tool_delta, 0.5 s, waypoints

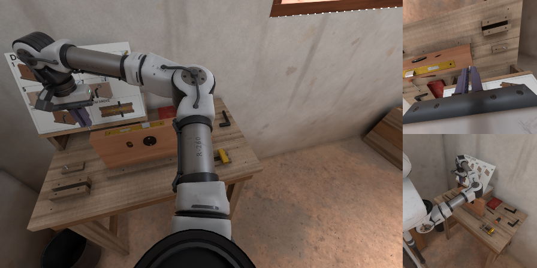R -371 385 415, -1 100 1, -96 0 -27, 8. Base. Camera 639, 0 73 69, 100 0 0

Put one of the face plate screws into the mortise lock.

R510448512501500500492 B500500500
